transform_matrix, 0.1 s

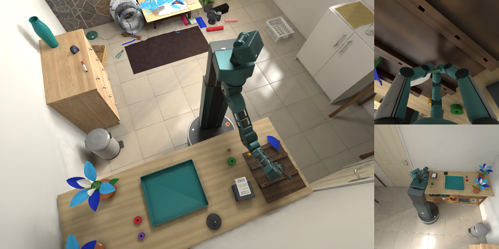R 553 234 54, -16 5 -99, 27 -96 -9, 7, tips 0 -15 153, 9 5 153, -9 5 153. Base. Camera 731 -372 1478, -40 6 -92, 16 99 -1
matrix: 0.951 0.268 -0.155 0.553 0.279 -0.959 0.048 0.234 -0.136 -0.088 -0.987 0.054; gripper: 0.007; thumb: 0.000 -0.015 0.153; index: 0.009 0.005 0.153; middle: -0.009 0.005 0.153
base: 0.000 0.000 0.000

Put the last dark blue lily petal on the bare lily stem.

matrix: 0.951 0.268 -0.155 0.553 0.279 -0.959 0.047 0.234 -0.136 -0.088 -0.987 0.054; gripper: 0.009; thumb: 0.000 -0.017 0.153; index: 0.010 0.006 0.153; middle: -0.010 0.005 0.153
